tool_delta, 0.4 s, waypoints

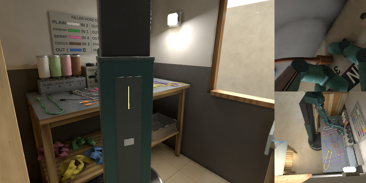R -302 252 1280, -29 88 38, -53 -47 70, 35, tips 0 29 107, 20 12 152, -22 13 152. Base. Camera 298, 0 25 97, 100 -1 0

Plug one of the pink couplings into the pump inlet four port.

R503497485495501499496t500500500i500500500m506497500
